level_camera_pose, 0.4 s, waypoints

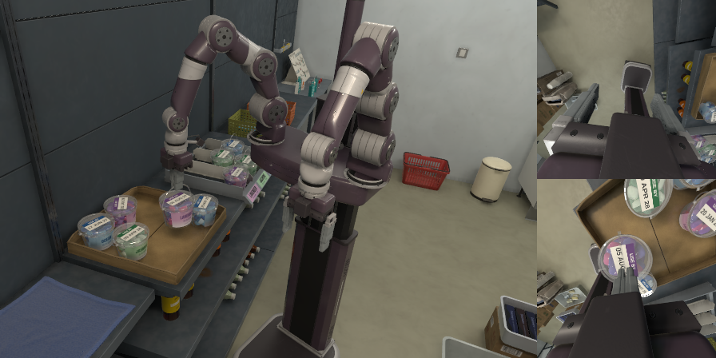R -239 657 1095, 0 100 -1, -82 0 58, 3. L 136 563 751, 0 100 0, -79 0 61, 94. Base. Camera 905, 4 49 87, 100 -9 0
R440664524500600499418500558003 L534641438500600500421500561094 B500500500

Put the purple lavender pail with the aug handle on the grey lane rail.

R445664563500600500414500550000
